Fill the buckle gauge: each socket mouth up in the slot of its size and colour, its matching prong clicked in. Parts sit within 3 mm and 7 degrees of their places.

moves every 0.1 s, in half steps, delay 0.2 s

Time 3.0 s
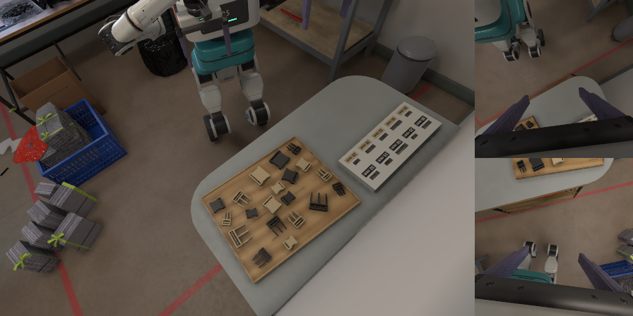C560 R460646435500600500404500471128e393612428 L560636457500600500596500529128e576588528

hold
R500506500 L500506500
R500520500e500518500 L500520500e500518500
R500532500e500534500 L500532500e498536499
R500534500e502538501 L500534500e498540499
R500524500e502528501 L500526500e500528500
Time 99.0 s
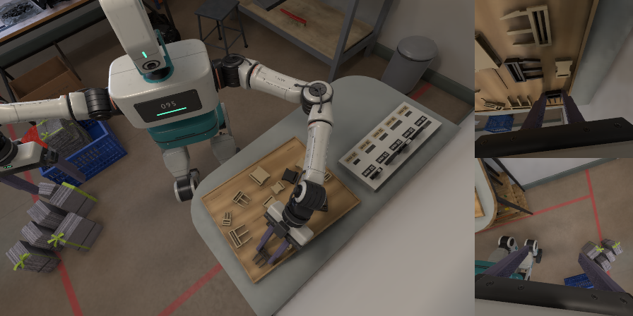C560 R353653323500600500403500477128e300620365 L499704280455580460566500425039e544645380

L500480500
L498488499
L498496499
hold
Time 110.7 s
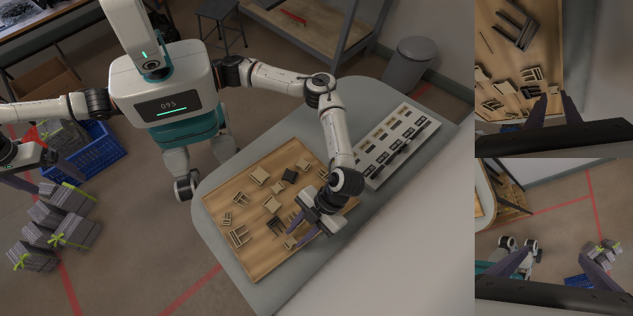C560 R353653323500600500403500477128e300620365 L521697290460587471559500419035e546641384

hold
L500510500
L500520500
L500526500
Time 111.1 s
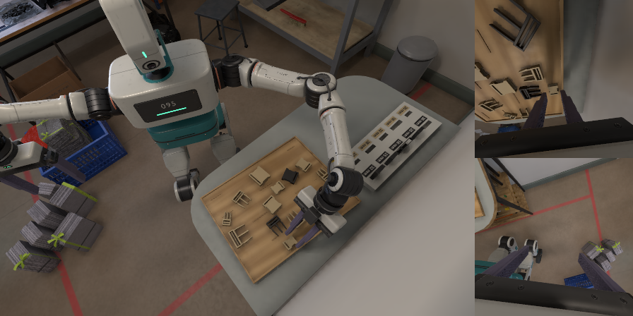C560 R353653323500600500403500477128e300620365 L521697290460587470559500420035e546642385

L500524500
L499516502
L502508501
L502504501
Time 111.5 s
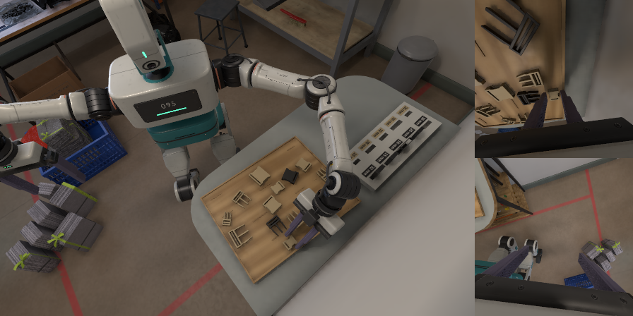C560 R353653323500600500403500477128e300620365 L521702290460587470559500419035e547644385

L500502500
L500500500500500500465
hold
hold
hold
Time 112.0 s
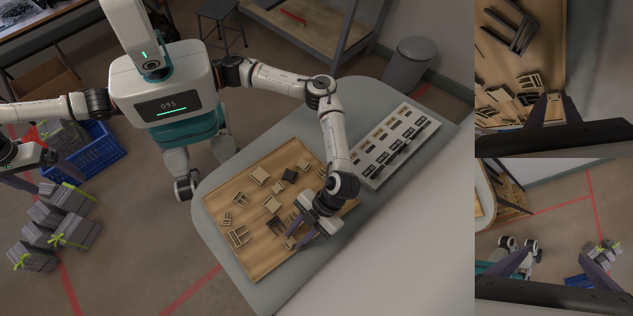C560 R353653323500600500403500477128e300620365 L521703290460587470559500420035e547644385

hold
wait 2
L498492499
L498484499
L500480500
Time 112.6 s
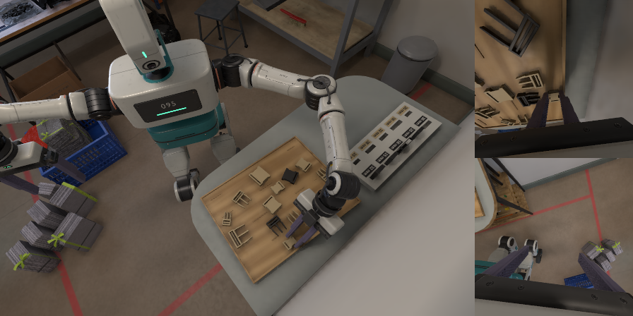C560 R353653323500600500403500477128e300620365 L521703290460587470559500420027e547644385

L502480501
L500486500
hold
hold
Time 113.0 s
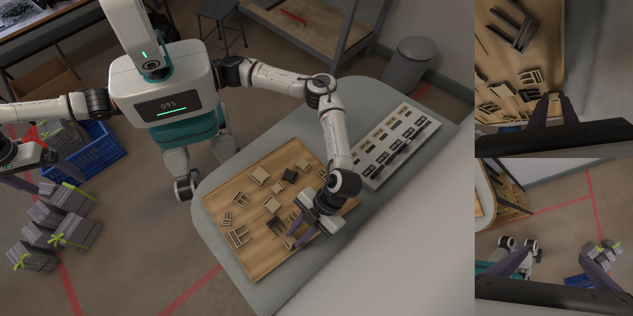C560 R353653323500600500403500477128e300620365 L521700290460587470559500420027e547643385

hold
L505494504500504496500
L511488511498508490500
L519486521498512484500
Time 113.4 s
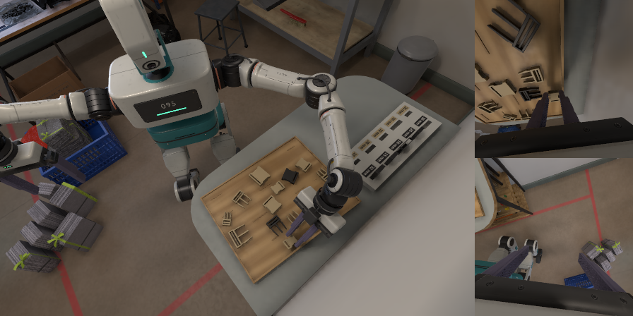C560 R353653323500600500403500477128e300620365 L521698290460587470559500420027e547642385

L526486531499516478500
L532488537498518473500
L537488542497520471500
L540488543497522471500
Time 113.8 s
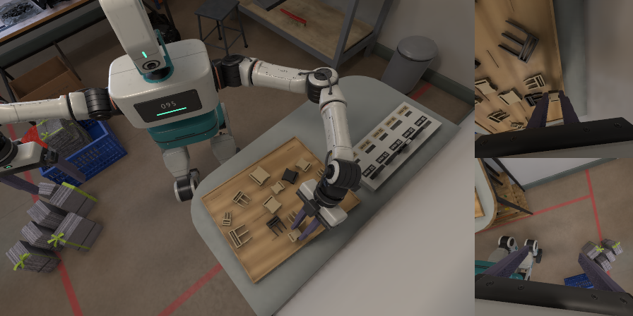C560 R353653323500600500403500477128e300620365 L525696294468590472552492415027e548640388

L542490544498522469500
L541492546498522469500
L540492545496522468500
L540492545496522468500
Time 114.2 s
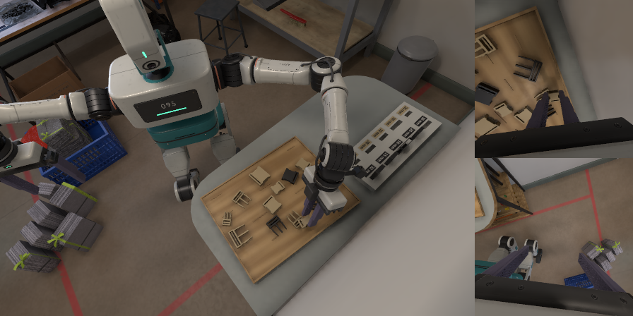C560 R353653323500600500403500477128e300620365 L533693303485595473534480408027e551637396

L540494545498522469500
L540494543498522469500
L540496543498520469500
L540496545498520469500
